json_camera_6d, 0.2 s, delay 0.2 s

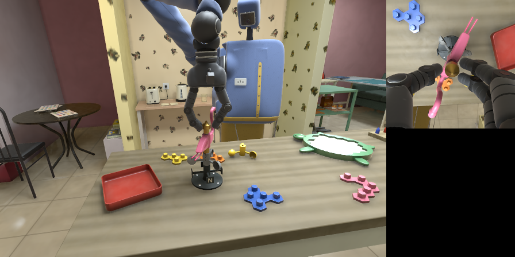R 43 -18 615, 4 94 34, -100 4 0, 28, tips 0 -26 177, 15 25 178, -15 25 178. Camera 403, -4 -94 -34
{"arm": {"position": [0.043, -0.018, 0.615], "rotation": [0.012, 0.338, -0.941, -0.999, 0.037, 0.000], "gripper": 0.028, "thumb": [0.000, -0.026, 0.177], "index": [0.015, 0.025, 0.178], "middle": [-0.015, 0.025, 0.178]}}

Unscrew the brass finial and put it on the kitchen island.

{"arm": {"position": [0.043, -0.016, 0.614], "rotation": [-0.731, 0.255, -0.633, -0.682, -0.226, 0.696], "gripper": 0.029, "thumb": [0.000, -0.026, 0.176], "index": [0.015, 0.025, 0.178], "middle": [-0.015, 0.024, 0.178]}}
